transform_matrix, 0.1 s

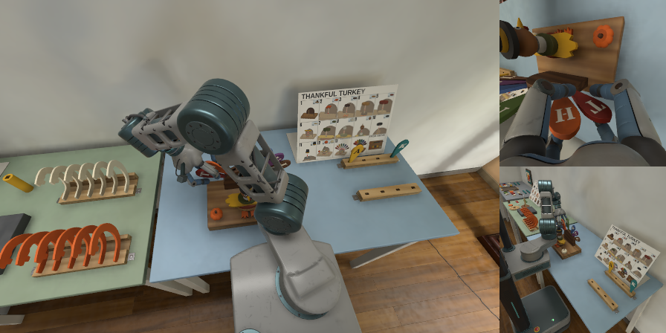R 428 237 149, -1 -47 -88, 68 65 -35, 41, tips 0 -30 157, 30 0 157, 0 30 158, -30 0 157. Base. Head -7 54. Camera 13 153 742, 58 -8 -81, -13 -99 0
matrix: -0.735 0.677 -0.013 0.428 0.603 0.645 -0.470 0.237 -0.310 -0.353 -0.883 0.149; gripper: 0.041; thumb: 0.000 -0.030 0.157; index: 0.030 0.000 0.157; middle: 0.000 0.030 0.158; ring: -0.030 0.000 0.157
base: 0.000 0.000 0.000
head: -0.131 0.945

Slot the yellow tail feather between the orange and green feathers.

matrix: -0.726 0.688 -0.006 0.428 0.609 0.638 -0.471 0.261 -0.320 -0.346 -0.882 0.160; gripper: 0.040; index: 0.029 0.000 0.157
